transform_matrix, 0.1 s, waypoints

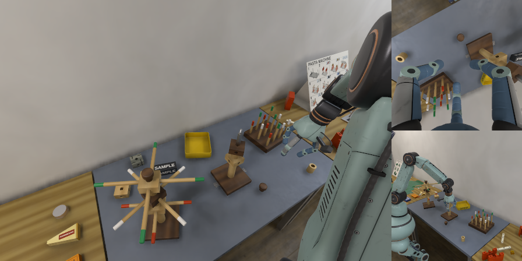R 276 -349 228, 15 16 -98, 78 58 22, 57, tips 0 -37 147, 32 19 147, -31 18 147. Base. Head -29 42. Camera 46 170 730, 65 -35 -67, -48 -88 0
matrix: -0.603 0.783 0.153 0.276 0.797 0.583 0.159 -0.349 0.035 0.218 -0.975 0.228; gripper: 0.057; thumb: 0.000 -0.037 0.147; index: 0.032 0.019 0.147; middle: -0.031 0.018 0.147
base: 0.000 0.000 0.000
head: -0.499 0.738

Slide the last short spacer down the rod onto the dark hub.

matrix: -0.626 0.762 0.166 0.265 0.779 0.601 0.178 -0.417 0.035 0.241 -0.970 0.192; middle: -0.032 0.018 0.147
head: -0.496 0.738
